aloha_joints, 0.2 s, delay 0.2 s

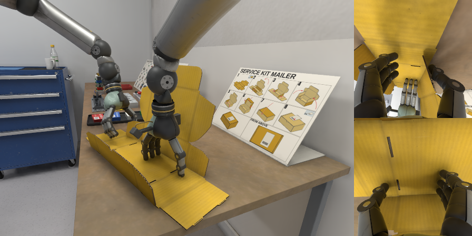R joints 79 31 -105 96 -68 -15 69, 503 -144 20, 6 1 -100, 9 100 1, 107, tips 0 -64 145, 23 63 146, 0 61 147, -23 61 147. L joints 90 32 -124 88 -36 20 -36, 527 95 41, -10 -45 -89, 99 -12 -5, 65, tips 0 43 145, 23 -40 147, 0 -40 147, -23 -40 147. Torso joints 783. Base. Camera 148 -485 310, 73 62 -31, 65 -76 3
[1.565, 0.559, -2.164, 1.542, -0.622, 0.349, -0.622, 0.52, 0.000, 0.043, 0.145, 0.023, -0.040, 0.147, 0.000, -0.040, 0.147, -0.023, -0.040, 0.147, 1.378, 0.539, -1.838, 1.680, -1.187, -0.260, 1.206, 0.85, 0.000, -0.064, 0.145, 0.023, 0.063, 0.146, 0.000, 0.061, 0.147, -0.023, 0.061, 0.147, 0.783, 0.000, 0.000, 0.000]

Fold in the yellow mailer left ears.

[1.578, 0.515, -2.128, 1.685, -0.681, 0.206, -0.498, 0.51, 0.000, 0.042, 0.145, 0.023, -0.040, 0.147, 0.000, -0.040, 0.147, -0.023, -0.041, 0.147, 1.354, 0.524, -1.859, 1.658, -1.163, -0.290, 1.192, 0.73, 0.000, -0.051, 0.147, 0.023, 0.049, 0.150, 0.000, 0.060, 0.147, -0.023, 0.061, 0.147, 0.784, 0.000, 0.000, 0.000]
